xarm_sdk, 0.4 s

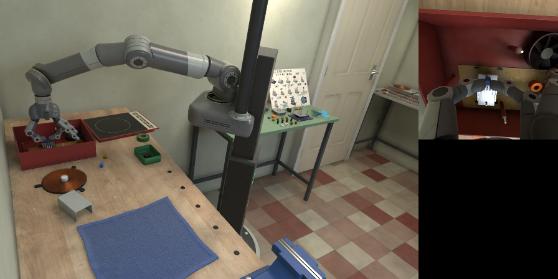R 707 354 927, 1 2 -100, -65 -76 -2, 6, tips 0 -17 158, 30 120 161, 0 13 160, -30 114 166. Base. Camera -201 1317 1615, 19 -87 -46, -96 -27 12
arm.set_servo_cartesian([707.1, 354.0, 927.2, -178.9, 0.2, -40.6])
arm.set_gripper_position(35)
arm.move_thumb(0.0, -16.8, 158.2)
arm.move_index(30.3, 119.7, 161.3)
arm.move_middle(0.0, 12.7, 160.1)
arm.move_ring(-30.3, 113.8, 166.2)
base.move(0.0, 0.0, 0.0)

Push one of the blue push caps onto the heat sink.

arm.set_servo_cartesian([706.5, 353.7, 919.9, -178.9, 0.2, -40.6])
arm.set_gripper_position(0)
arm.move_thumb(0.0, 1.2, 147.2)
arm.move_index(30.3, 108.5, 168.6)
arm.move_middle(0.0, -14.3, 142.1)
arm.move_ring(-30.3, 110.7, 168.2)
